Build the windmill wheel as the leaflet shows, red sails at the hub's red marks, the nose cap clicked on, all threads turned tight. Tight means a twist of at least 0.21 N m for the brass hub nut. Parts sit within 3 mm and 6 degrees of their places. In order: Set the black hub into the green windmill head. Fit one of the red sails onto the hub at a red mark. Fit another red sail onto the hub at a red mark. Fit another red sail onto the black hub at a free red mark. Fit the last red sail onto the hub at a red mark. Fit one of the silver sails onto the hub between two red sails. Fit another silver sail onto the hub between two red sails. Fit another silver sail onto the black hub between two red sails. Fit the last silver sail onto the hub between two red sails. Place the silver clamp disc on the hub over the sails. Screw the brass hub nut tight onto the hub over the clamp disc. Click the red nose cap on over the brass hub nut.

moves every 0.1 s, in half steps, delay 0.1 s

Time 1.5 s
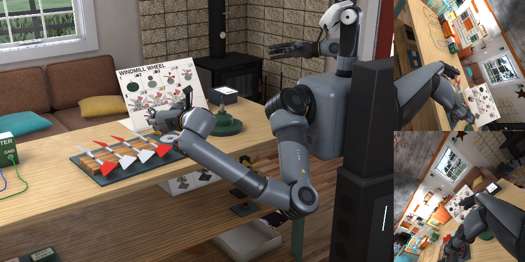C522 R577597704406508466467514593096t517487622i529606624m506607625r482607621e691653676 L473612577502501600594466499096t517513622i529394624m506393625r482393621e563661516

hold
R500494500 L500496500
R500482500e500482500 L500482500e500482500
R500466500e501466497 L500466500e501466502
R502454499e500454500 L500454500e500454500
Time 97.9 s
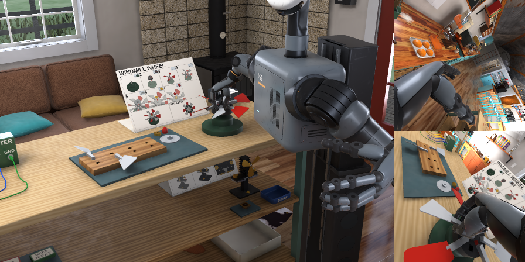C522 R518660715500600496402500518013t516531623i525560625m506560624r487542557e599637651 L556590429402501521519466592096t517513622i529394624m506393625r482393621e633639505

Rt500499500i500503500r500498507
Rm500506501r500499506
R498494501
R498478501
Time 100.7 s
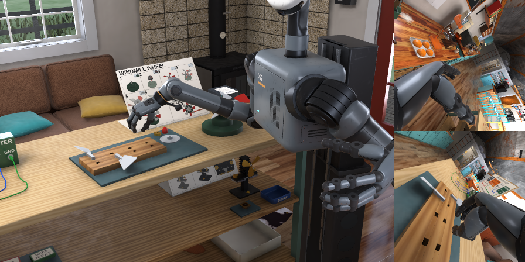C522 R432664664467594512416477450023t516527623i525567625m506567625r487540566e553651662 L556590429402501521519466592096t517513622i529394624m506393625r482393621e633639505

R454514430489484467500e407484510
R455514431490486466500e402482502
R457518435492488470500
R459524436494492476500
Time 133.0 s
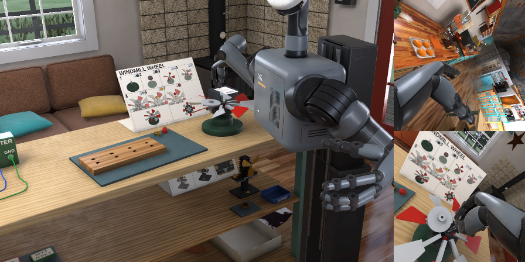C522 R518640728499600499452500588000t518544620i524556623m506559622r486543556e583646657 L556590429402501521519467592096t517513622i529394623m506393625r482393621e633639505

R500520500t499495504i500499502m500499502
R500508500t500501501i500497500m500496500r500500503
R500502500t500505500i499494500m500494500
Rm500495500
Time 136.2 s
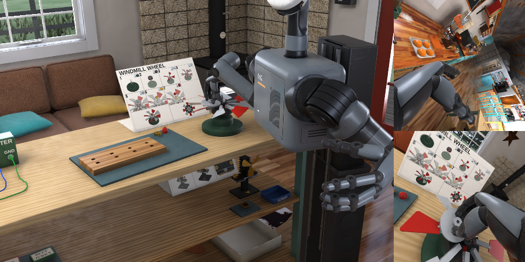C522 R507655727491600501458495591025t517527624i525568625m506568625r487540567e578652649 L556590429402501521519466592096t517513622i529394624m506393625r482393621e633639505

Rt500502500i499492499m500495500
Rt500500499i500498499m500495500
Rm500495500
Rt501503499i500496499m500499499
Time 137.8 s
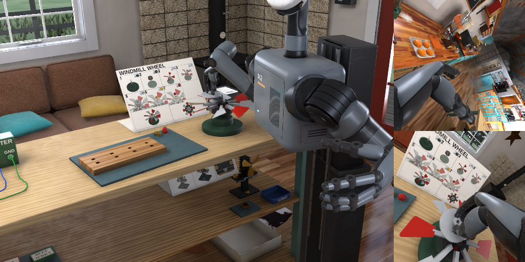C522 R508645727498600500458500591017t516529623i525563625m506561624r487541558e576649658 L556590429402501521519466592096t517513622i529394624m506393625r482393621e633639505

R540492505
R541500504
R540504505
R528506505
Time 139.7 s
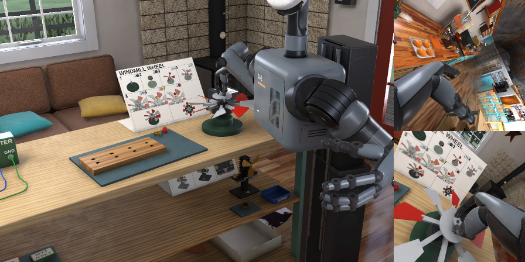C522 R520648730498600498458501591017t516529623i525563625m506561624r486542556e582649652 L556590429402501521519466592096t517513622i529394624m506393625r482393621e633639505

R500532500
R500526500
R500518500
R500508500
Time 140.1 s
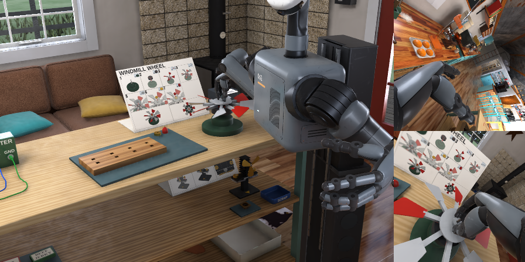C522 R520655730498600498458501591017t516529623i525563625m506561624r486542556e582651649 L556590429402501521519466592096t517513622i529394624m506393625r482393621e633639505

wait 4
R500502500t502510498i499494499m500496499
Rt500499500i500499500m500499500
Ri500501500m500501500
Rt500499500i500502500m500502500
Rt500499500i500503500m500503500
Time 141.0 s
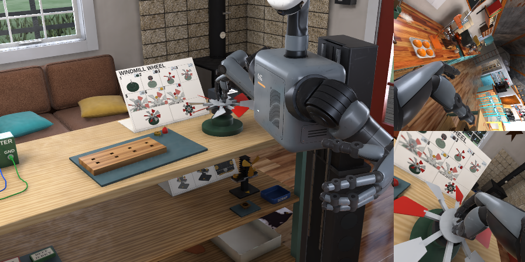C522 R520656730498600498458501591020t516527624i525564625m506562624r486542556e582651648 L556590429402501521519466592096t517513622i529394624m506393625r482393621e633639505

Rt500498500i500503500m500503500
Rt500491500i501510500m500509500r500499504
Rt501490500i501511499r500499505
Rt501491499i501510499r500499505
Rt501494499m500504500r500499506
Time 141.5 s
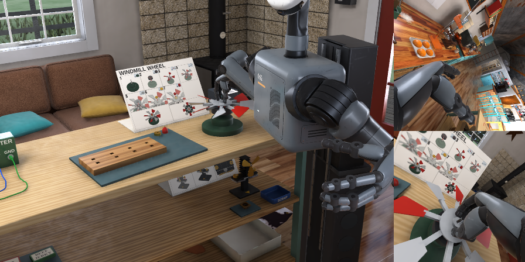C522 R520656729498600498458501591034t516521624i526572625m506570624r487541559e582651648 L556590429402501521519466592096t517513622i529394624m506393625r482393621e633639505

Rt500498499i500499500r500499505
Rt500503501i500497501
Rt500504501m500502501r500500502
Rt500504501i500498500m500502501
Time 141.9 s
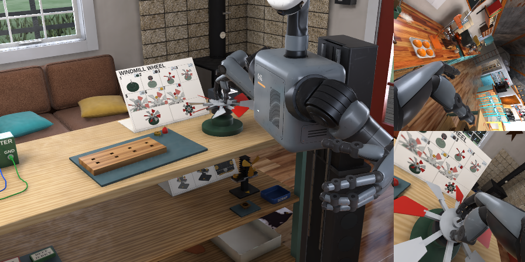C522 R520656729498600498458501591042t517516623i526576624m506573624r487540565e582651648 L556590429402501521519466592096t517513622i529394624m506393625r482393621e633639505

Rt500502500
Rt500507499i500496499m500496499r500500499
R500494500t501512498i500494499m500494499r500500497
R500480500t501510498
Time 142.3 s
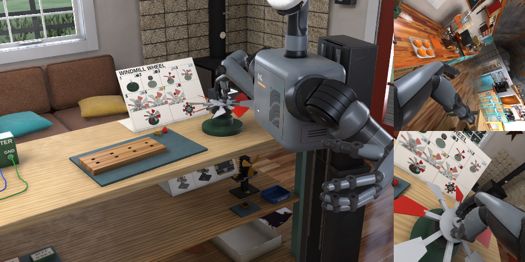C522 R520656729498600498458501591033t517522623i526572624m506572624r487540566e582651648 L556590429402501521519466592096t517513622i529394624m506393625r482393621e633639505

R489464497503498501500t500496501i500503501m500502501r500500502
R472458491505496502500r500500503
R449468483511490503500m500504501
R430490477519484505500e493506495
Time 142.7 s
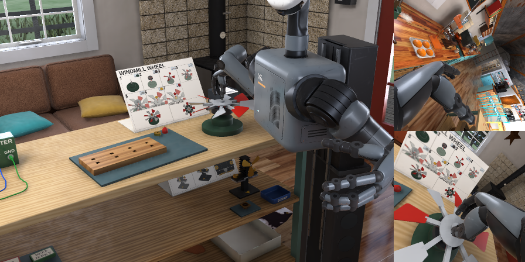C522 R516648728497600501456498590033t517523624i526572625m506572625r487540567e581650651 L556590429402501521519466592096t517513622i529394624m506393625r482393621e633639505

R421508473524480507500
R423518472528478509500
R423522472528476509500t500496500i500503500m500504500
R418526472525474511500
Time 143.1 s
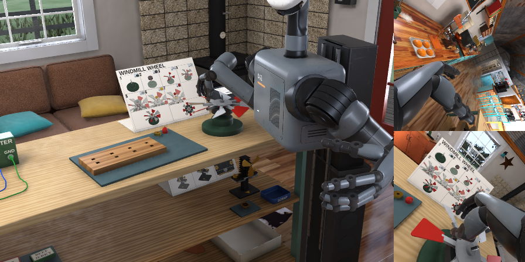C522 R499650723490598519444479580036t517521624i526573625m506573625r487540567e579653648 L556590429402501521519466592096t517513622i529394623m506393625r482393621e633639505

R411528472519472510500e496504493
R406530470510472506500e497492523
R405532473500472500500e477492540
R403530474494470494500
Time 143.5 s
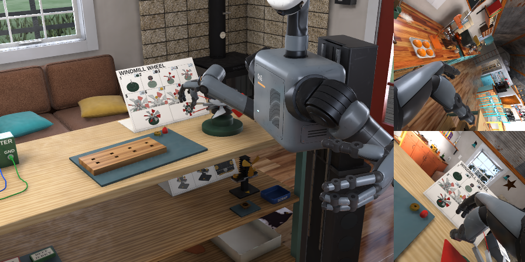C522 R479656717481594527430468564042t517517624i526576625m506577625r487540567e577654646 L556590429402501521519466592096t517513622i529394624m506393625r482393621e633639505

R406530475487472489500
R415532479481474483500
R423536481479476479500
R429542484481476478500
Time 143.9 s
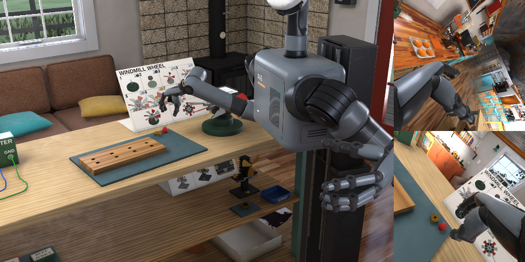C522 R459663712487598514416481550042t517517624i526576625m506577625r487540567e566652658 L556590429402501521519466592096t517513622i529394624m506393625r482393621e633639505

R442550486483478482500
R456558490485484485500
R474556494491490491500
R489542497
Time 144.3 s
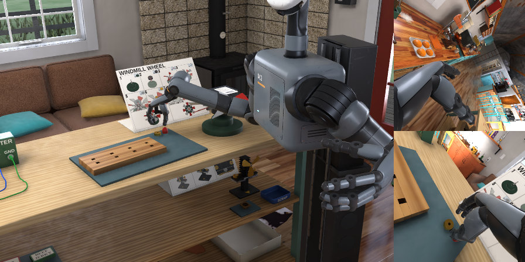C522 R448675709499600501408499539042t517517624i526576625m506577625r487540567e553649666 L556590429402501521519466592096t517513622i529394624m506393625r482393621e633639505

R497524499500498500500
R500512500
R500504500500500500500
hold
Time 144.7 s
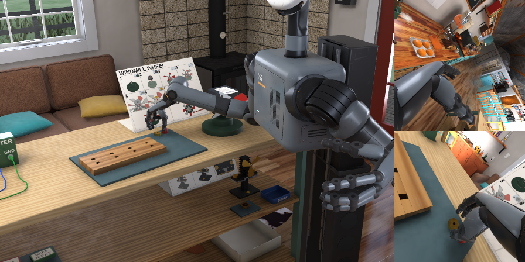C522 R447680708499600500407499537042t517517624i526576625m506577625r487540567e551649665 L556590429402501521519466592096t517513622i529394624m506393625r482393621e633639505

R500500500
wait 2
R500508500
R502516499
R502522499
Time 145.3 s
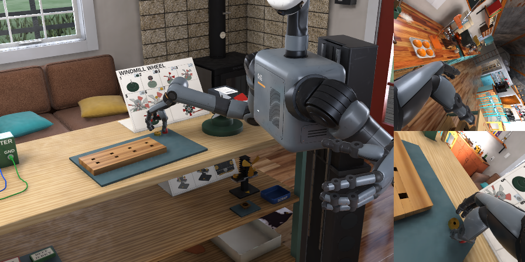C522 R447681708500600500407500538042t517517624i526576625m506577625r487540567e551649665 L556590429402501521519466592096t517513622i529394624m506393625r482393621e633639505

R500522500
R500518500
R500514500
R500508500
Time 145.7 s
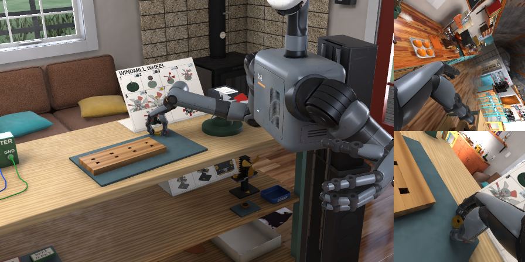C522 R447685708500600500407500538042t517517624i526576625m506577625r487540567e551650664 L556590429402501521519466592096t517513622i529394624m506393625r482393621e633639505

hold
Rt500505500i500496500m500497500
Rt500507500i499494500m500495500
Ri499494500m500495500
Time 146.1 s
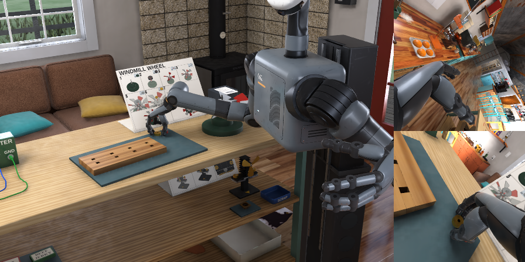C522 R447685708500600500407500538040t517518624i526574625m506575625r487540567e551650664 L556590429402501521519466592096t517513622i529394623m506393625r482393621e633639505

Rt500506500i499494500m500495500
Rt500506500i499494500m500495500
Rt500506500i499493500m500495500
Rt500507500i499493500m500495500
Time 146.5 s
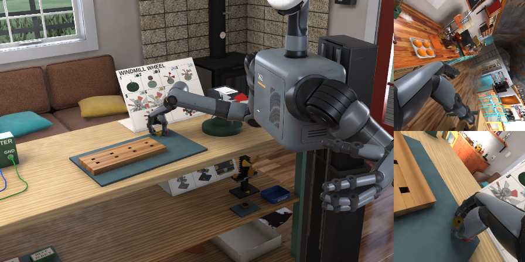C522 R448685708500600500407500538030t517522624i525568625m506570625r487540567e551650664 L556590428402501521519466592096t517513622i529394624m506393625r482393621e633639505

Rt500502499i500498499m500495499
Rt500504499i500497499m500499500
Rt501513497i499493498m500496498r500500499
Rt502523494i499489497m500493497r500500497
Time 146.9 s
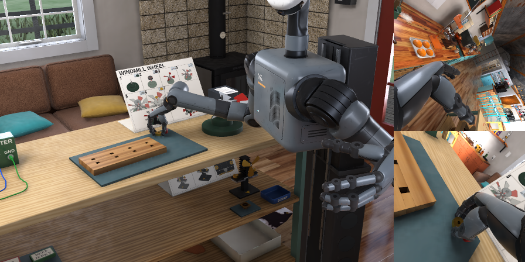C522 R447685708500600500407500538025t517523624i525564625m506566625r487540567e551650664 L556590429402501521519466592096t517513622i529394624m506393625r482393621e633639505

Rt503528491i499487496m500489496
R498500501r500500497
R500488500t503526492i499487496m500489496r500500497
R503470501t503525492r500500497
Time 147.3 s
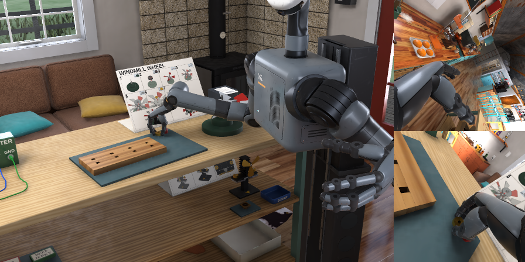C522 R447685708500600500407500538022t517526624i525563625m506566625r487540563e551650664 L556590429402501521519466592096t517513622i529394624m506393625r482393621e633639505

R519452505502496503500r500500497
R540440510506492506500
R563438515512488509500r500500497
R580440520517484514500
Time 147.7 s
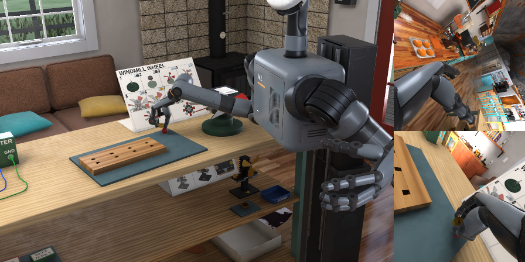C522 R453675710496600503406495534022t517526624i525563625m506566625r487540560e556649666 L556590429402501521519466592096t517513622i529394623m506393625r482393621e633639505

R590444521521480513500
R593448524521480509500r500501499
R592450525515480503500
R592452525510480497500
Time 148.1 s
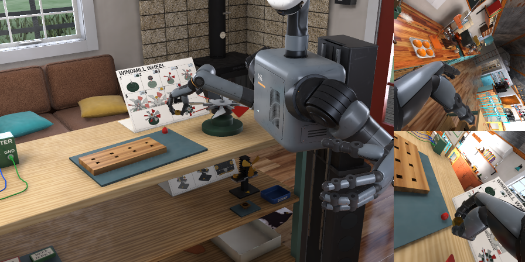C522 R472663715487598517403484519022t517526624i525563625m506566625r487541558e576645663 L556590429402501521519466592096t517513622i529394624m506393625r482393621e633639505

R591454527505480493500m500488495r500501499
R592454529501480490500
R592452529492480486500
R590452530486482483500e515462523
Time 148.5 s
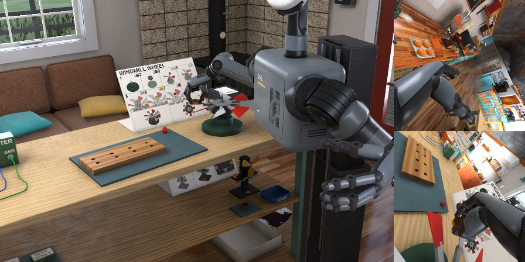C522 R493652721489598519401488503022t517526624i525563625m506566625r487542557e591635664 L556590429402501521519466592096t517513622i529394624m506393625r482393621e633639505

R589454533480480484500e497478523
R589460533477480488500e498472524
R582472528481484490500e505470518
R570490523487490493500e509478509
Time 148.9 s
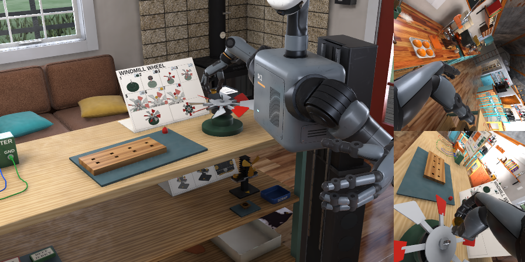C522 R512643727497600504401498490022t517526624i525563625m506566625r487542557e593627668 L556590429402501521519467592096t517513622i529394624m506393625r482393621e633639505

R545510514494494497500
R520520507
R505518502
hold
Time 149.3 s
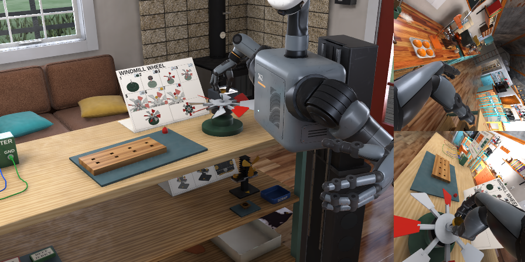C522 R521645729499600500401499486022t517526624i525563625m506566625r487542557e595625669 L556590429402501521519466592096t517513622i529394624m506393625r482393621e633639505

R500502500
hold
hold
hold
R496502497
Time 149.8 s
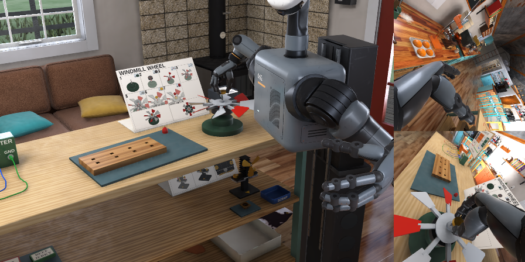C522 R521646729499600500401499486022t517526624i525563625m506566625r487542557e595626668 L556590429402501521519466592096t517513622i529394624m506393625r482393621e633639505

R495504496502500499500
R498504497
R499504498
R500506500
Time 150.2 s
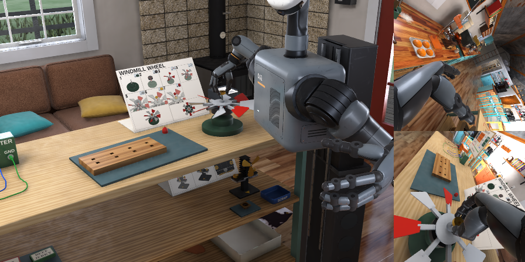C522 R520647729500600501401500486022t517526624i525563625m506566625r487542557e595626668 L556590429402501521519466592096t517513622i529394624m506393625r482393621e633639505

R500510500
R500512500
R500516500
R500516500
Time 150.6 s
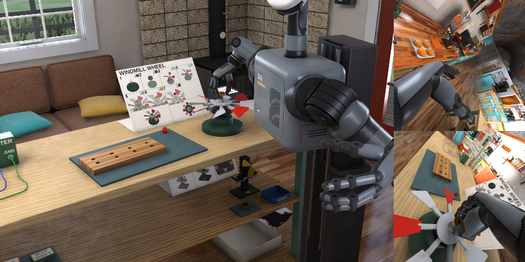C522 R520649729500600501401500486022t517526624i525563625m506566625r487542557e595627667 L556590429402501521519466592096t517513622i529394624m506393625r482393621e633639505

R500514500
R502510499
R502506499
R500504500
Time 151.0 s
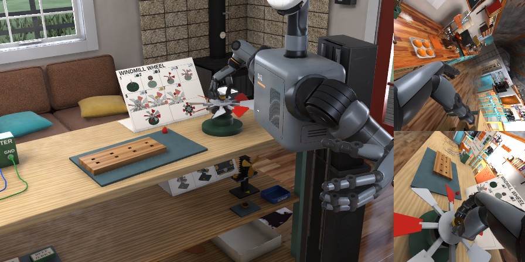C522 R520652729499600501401500486022t517527624i525563625m506566625r487542557e595628667 L556590429402501521519466592096t517513622i529394624m506393625r482393621e633639505

hold
R500504500
hold
hold
R503504501499544498500t504532488i499483493m500485493r500501500
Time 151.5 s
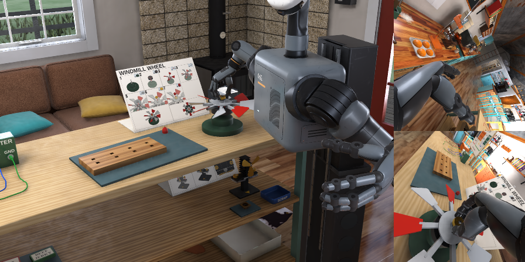C522 R520652729499600501401499486021t517526624i525563625m506566624r487542557e595628667 L556590428402501521519466592096t517513622i529394623m506393625r482393621e633639505

R503504501497588499500t504533487i499482493m500484493
R504502503498604501500e520536441
R504502503500604500500t504530489i499483494m500485494
R504502503500604500500t504526492i499486495m500487495
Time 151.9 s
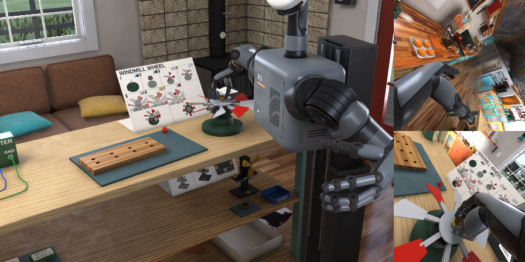C522 R520652729500600499411500545021t516527623i525563625m506566624r486543557e598633658 L556590428402501521519466592096t517513622i529394624m506393625r482393621e633639505

R504502503500604500500t503522494i499487496m500489496e474544473
R504502503500604500500t503519495i499489497m500490497
R503502501500602500500t502516496i499489497m500491497
R503502501500604500500t501514496i499490497m500492497
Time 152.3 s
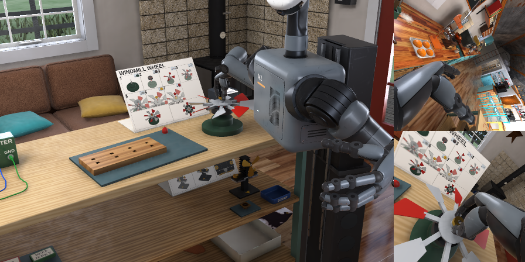C522 R519652729499600499466500594022t517527624i525564625m506566625r486543557e593641653 L556590429402501521519466592096t517513622i529394624m506393625r482393621e633639505

R504502500499598498500t500512497i499491497m500493497
R503502498499570498500
R503502498499538498500t500513497i499490497m500492497
R505502497499522498500t501516496i499489497m500491497
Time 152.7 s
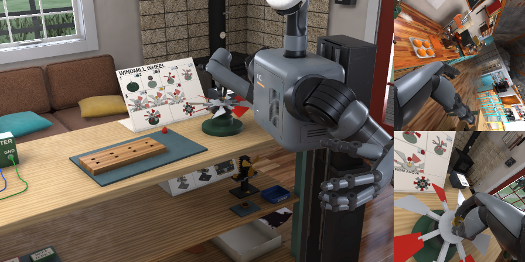C522 R519652730499600500525500597022t517527624i525564625m506566624r486543557e579647658 L555590429402502521519467592096t517513622i529394624m506393625r482393621e633639505

R505502497499520498500t501517496m500490497
R503502498499520498500t501518495i499488496
R503502498499518498500t501517495
R504502495500518500500i499489497m500491497
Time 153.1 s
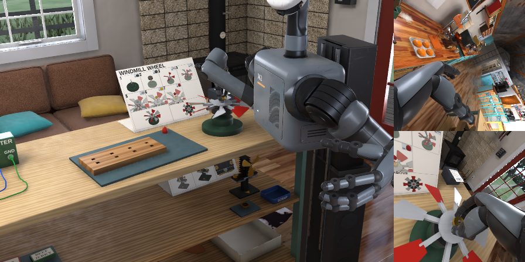C522 R519652730499600500538500592022t517527624i525564625m506566624r486543557e575648659 L556590429402501521519466592096t517513622i529394624m506393625r482393621e633639505

R501494502501518502500e530462534
R498496501500518500500e592386575
R503504494499518498500e583378571
R505504493497518499500t502515496i499492497m500493497e531432540
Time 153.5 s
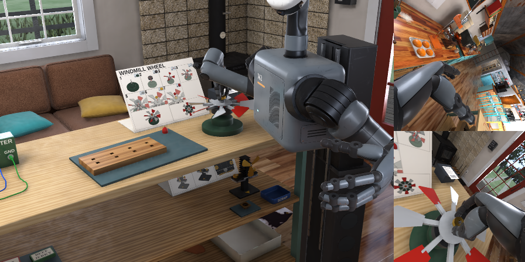C522 R519652730500600501550499587022t516526624i525563625m506566624r486543557e582638667 L556590429402501521519466592096t517513622i529394623m506393625r482393621e633639505

R502502495497514499500t500506499i500496499m500497499e503480514
R502502495t498499500i500499500m500501500
Rt498498500i500499500
R503504496498500501500t499497500i500500499m500501500
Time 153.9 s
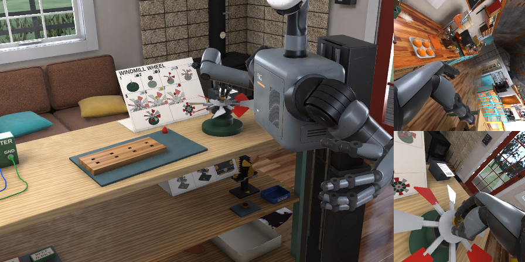C522 R519652730500600501557500582025t517526624i525566626m506568625r486543557e586629673 L556590429402501521519467592096t517513622i529394624m506393625r482393621e633639505

Rt499497500i500500499m500502500
Rt500497500i500501499m500503500
Rt500498500m500502500
R499498498500496500500
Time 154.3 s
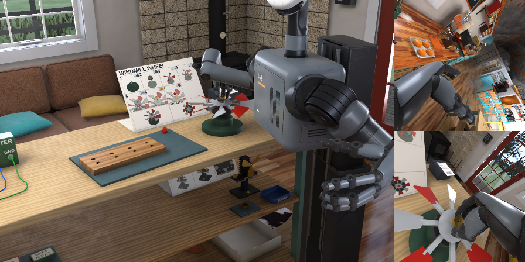C522 R520653729500600500557500582030t516522624i525568625m506570625r486543557e586629672 L556590429402501521519466592096t517513622i529394624m506393625r482393621e633639505

R502500499500464500500t500497500i501507500m500503500r500498504
R502500499498422501500i501507500r500498506
R503498498499398503500t501498500r500498507e564510434
R503496498501392502500i500501500r500499505e534554417
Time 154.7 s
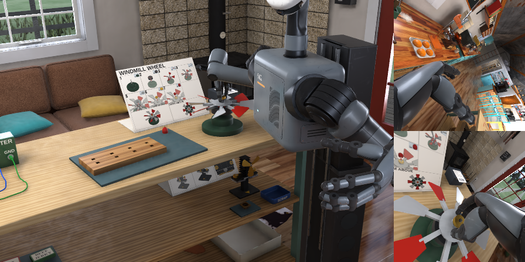C522 R520653729500600499522501598037t516520624i526574625m506573625r487541561e593626669 L556590429402501521519466592096t517513622i529394624m506393625r482393621e633639505

R503498501503392501500t501500500i500499500r500499504e506568421
R499500503501392502500e502542446
R501500502501394502500i500499500e505512476
R504498503501394502500e505492504
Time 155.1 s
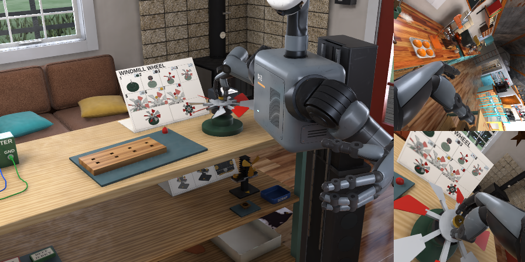C522 R520653729501600499444501583038t517520624i526574625m506573625r487540566e597636655 L556590429402501521519466592096t517513622i529394624m506393625r482393621e633639505

R504498503501392502500e491490525
R501498502499392503500
R499500503499392503500e480466559
R502498503499394503500t500502500i500498500m500498500
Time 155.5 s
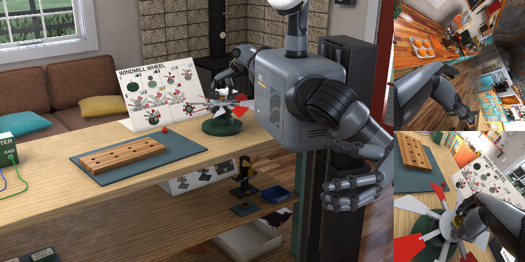C522 R521653729500600500402500518038t517520624i526574625m506573625r487540566e597633659 L556590429402501521519466592096t517513622i529394623m506393625r482393621e633639505

R499498503498392501500t500503500
R500498500500394500500t500510498i500495499m500495498r500501499
R498496501500428500500t500501500i500499500m500499500r500500501
R498498501500472500500t500507499i500496499m500496499r500500499
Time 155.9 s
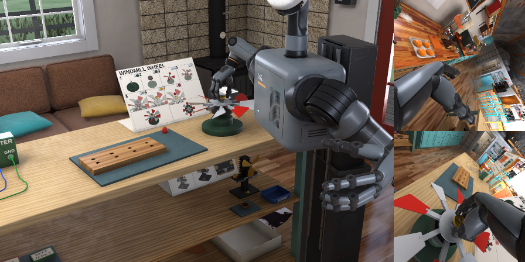C522 R521652730499600500417499444028t517525623i526570624m506570624r487540566e589624674 L556590429402501521519467592096t517513622i529394623m506393625r482393621e633639505

Rt500497501i500500501m500501501r500500501
Rt500499500m500500501
Ri500501500m500499500
Rt501510498i500495499m500495499r500500499
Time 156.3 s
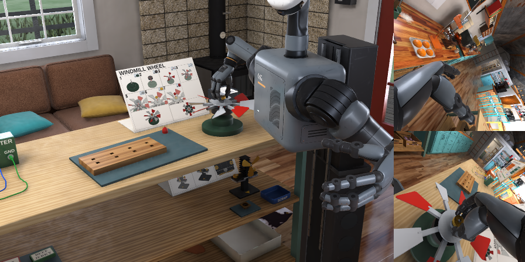C522 R521652730499600500420499440029t517524623i526570625m506570625r487540567e587623676 L556590429402501521519466592096t517513622i529394624m506393625r482393621e633639505

Rt502523494i499489497m500489496r500500497
Rt503529490i499485496m500486495
Rt502521493i499489497m500490496r500500497
R500498500500502500500t502520494i499488497m500490496r500500497
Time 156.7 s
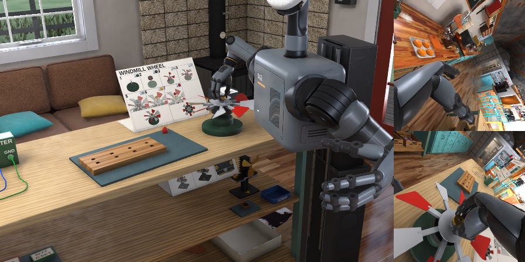C522 R521652730499600500420499440022t517529623i525569624m506567624r487540564e587623676 L556590429402501521519466592096t517513622i529394624m506393625r482393621e633639505

R499500498500536500500r500500497
R501500497499578498500t502519494i499489497r500500497
R501500497500600500500
R499500498500604500500t503520494r500501497
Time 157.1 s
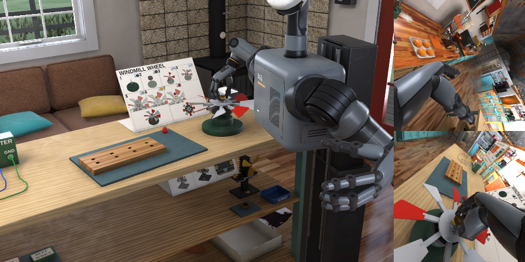C522 R521652730500600499404500474022t516529623i525568624m506567624r487540560e591626671 L556590429402501521519466592096t517513622i529394624m506393625r482393621e633639505

R499500498500604500500e528540432
R500502500501604502500
R498502501501606502500m500491497r500501498
R497500499500606500500
